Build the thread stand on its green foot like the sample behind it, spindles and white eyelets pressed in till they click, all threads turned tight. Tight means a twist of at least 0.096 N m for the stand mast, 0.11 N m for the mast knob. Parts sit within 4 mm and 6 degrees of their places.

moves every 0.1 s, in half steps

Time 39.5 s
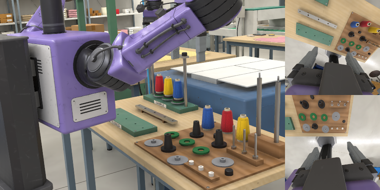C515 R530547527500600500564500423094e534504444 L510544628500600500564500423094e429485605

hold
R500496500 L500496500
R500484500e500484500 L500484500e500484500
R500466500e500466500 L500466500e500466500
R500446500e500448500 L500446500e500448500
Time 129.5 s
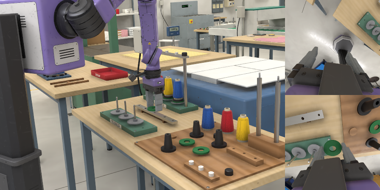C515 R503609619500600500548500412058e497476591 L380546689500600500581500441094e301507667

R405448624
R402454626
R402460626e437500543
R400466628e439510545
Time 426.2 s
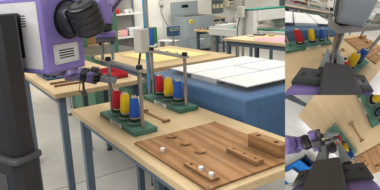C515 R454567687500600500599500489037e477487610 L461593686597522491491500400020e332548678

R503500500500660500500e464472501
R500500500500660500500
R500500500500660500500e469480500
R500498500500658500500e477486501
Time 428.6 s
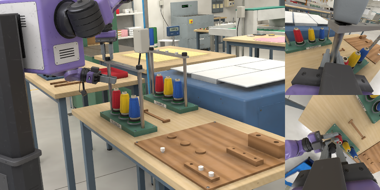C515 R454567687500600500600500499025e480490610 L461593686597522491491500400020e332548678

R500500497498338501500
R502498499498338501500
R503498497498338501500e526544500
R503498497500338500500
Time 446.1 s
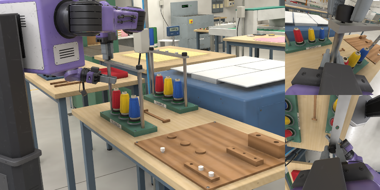C515 R454567686500600500438500422024e488519610 L461593686597522491491500400020e332548678

hold
R500498500500500500513
hold
hold
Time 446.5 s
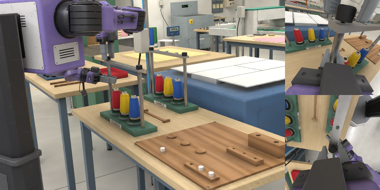C515 R454566687500600500438500422037e488518610 L461593686597522491491500400020e332548678

R500500500
R500500500500526500500
R500500500500568500500e501488502
R500500500500612500500
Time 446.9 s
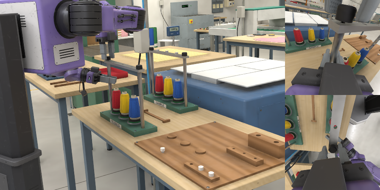C515 R454566686500600500426500432037e488518610 L461593686597522491491500400020e332548678

R500500500500640500500e504472499
R500500500500652500500
R500500500500658500500e501470502
R500500500500660500500
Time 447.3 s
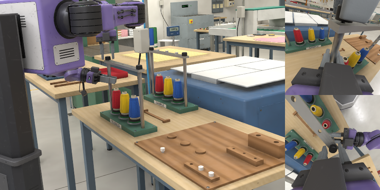C515 R454566686500600500400500502037e489513610 L461593686597522491491500400020e332548678

R501500502500660500500e498470501
R500500500500660500500
R500500500500660500500
R500500500500660500500e496462498
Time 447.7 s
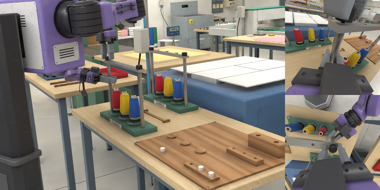C515 R454566686500600500433500574037e489508610 L461593686597522491491500400020e332548678

R502500499500660500500
R503498500500660500500e493462498
R500498500500660500500
R500500500500660500500e487462500
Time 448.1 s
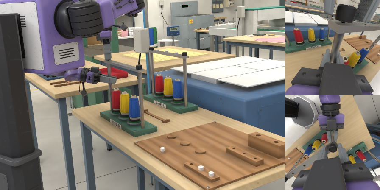C515 R454566686500600501507499600037e488502610 L461593686597522491491500400020e332548678

R500500500500660500500
R500500500500660500500e484468503
R501500502500660500500
R500500500498660501500
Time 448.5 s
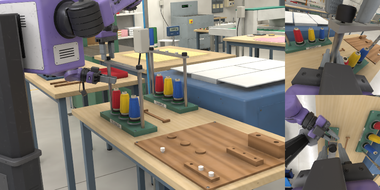C515 R454566686500600500577499563037e485497610 L461593686597522491491500400020e332548678

R502500499498660501500
R502500499500660500500e473460501
R501500502500660500500
R501500502500660500500e472466500
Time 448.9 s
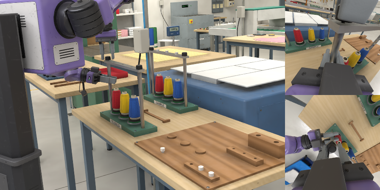C515 R454566686500600500599500487037e481491610 L461593686597522491491500400020e332548678

R501500502500660500500
R500500500500660500500e469468500
R502500499500660500500
R500500500500660500500
